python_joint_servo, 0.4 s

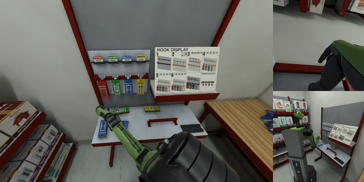R joints 13 4 85 -12 -59, 674 -223 150, 77 -55 -33, 64 70 32, 40, tips 15 9 124, 15 84 126, 7 43 74, -10 40 66. Torso joints 744. Base. Head -44 38. Camera 112 -61 732, 56 -55 -62, -70 -71 0
arm.servo_j([0.222, 0.066, 1.491, -0.210, -1.030])
arm.gripper.move(0.040)
arm.move_thumb(0.015, 0.009, 0.124)
arm.move_index(0.015, 0.084, 0.126)
arm.move_middle(0.007, 0.043, 0.074)
arm.move_ring(-0.010, 0.040, 0.066)
torso.move(0.744)
base.move(0.000, 0.000, 0.000)
head.move(-0.775, 0.664)

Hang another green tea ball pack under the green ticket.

arm.servo_j([0.294, 0.104, 1.453, -0.467, -0.641])
arm.move_middle(0.007, 0.043, 0.075)
arm.move_ring(-0.010, 0.041, 0.065)
head.move(-0.774, 0.665)
